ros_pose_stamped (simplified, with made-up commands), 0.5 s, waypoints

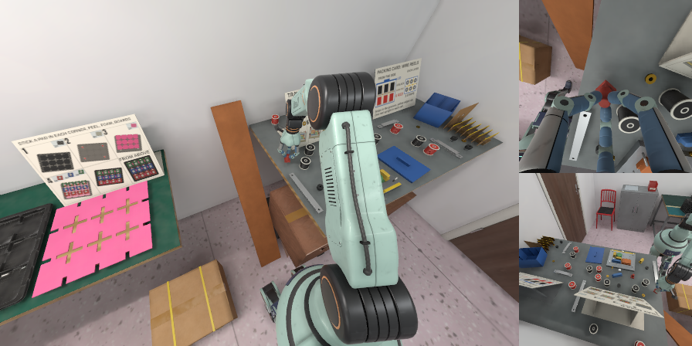R 535 -210 891, 0 0 -100, -19 -98 0, 13, tips 0 -15 146, 11 6 145, -14 9 146. Base. Head -25 52. Camera 41 178 1521, 56 -26 -79, -42 -91 0
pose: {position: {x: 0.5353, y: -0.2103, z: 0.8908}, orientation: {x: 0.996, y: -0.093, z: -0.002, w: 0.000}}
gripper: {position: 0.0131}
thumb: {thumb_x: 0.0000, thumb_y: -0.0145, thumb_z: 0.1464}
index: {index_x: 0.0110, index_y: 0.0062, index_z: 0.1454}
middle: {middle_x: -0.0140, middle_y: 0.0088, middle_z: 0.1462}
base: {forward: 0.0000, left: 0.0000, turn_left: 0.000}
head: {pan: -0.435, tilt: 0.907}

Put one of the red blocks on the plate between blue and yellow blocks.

pose: {position: {x: 0.4871, y: -0.2852, z: 0.9710}, orientation: {x: 0.975, y: -0.221, z: -0.003, w: 0.002}}
gripper: {position: 0.0000}
thumb: {thumb_x: 0.0000, thumb_y: -0.0058, thumb_z: 0.1425}
index: {index_x: 0.0011, index_y: 0.0007, index_z: 0.1401}
middle: {middle_x: -0.0021, middle_y: 0.0009, middle_z: 0.1393}
base: {forward: -0.0001, left: -0.0001, turn_left: 0.000}
head: {pan: -0.436, tilt: 0.905}
